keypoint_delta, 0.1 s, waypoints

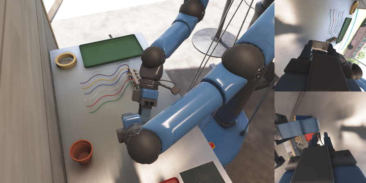R 13 625 385, -16 67 -72, -17 70 69, 26. L -29 609 378, -19 71 68, -18 -70 69, 54. Camera 729, 0 76 65, 100 0 0

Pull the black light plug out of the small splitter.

R500500500500499501500499501 L500500500502507494498494506
